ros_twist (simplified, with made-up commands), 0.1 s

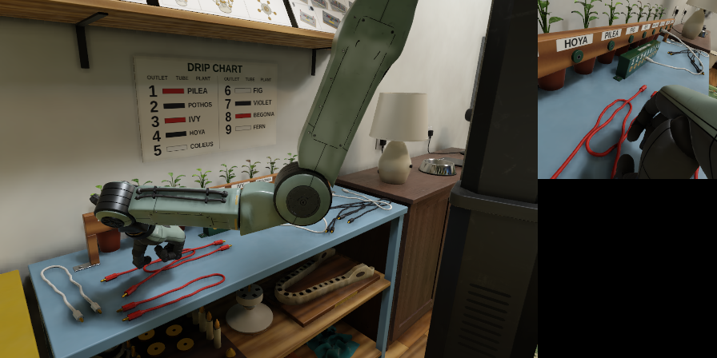R 556 132 829, 34 -1 -94, -3 -100 0, 11, tips 22 35 128, 23 78 130, 8 53 90, -14 49 80. Base. Camera -109 573 1263, 56 -78 -28, -81 -59 1

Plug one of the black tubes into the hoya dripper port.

twist: {linear: {x: 0.022, y: -0.002, z: -0.014}, angular: {x: 0.00, y: 0.00, z: 0.00}}
gripper: {position: 0.010}
thumb: {thumb_x: 0.000, thumb_y: 0.011, thumb_z: 0.000}
index: {index_x: 0.001, index_y: -0.009, index_z: 0.001}
middle: {middle_x: 0.000, middle_y: 0.000, middle_z: 0.000}
ring: {ring_x: 0.000, ring_y: 0.000, ring_z: 0.000}
cmd_vel: {linear: {x: 0.000, y: 0.000}, angular: {z: 0.00}}
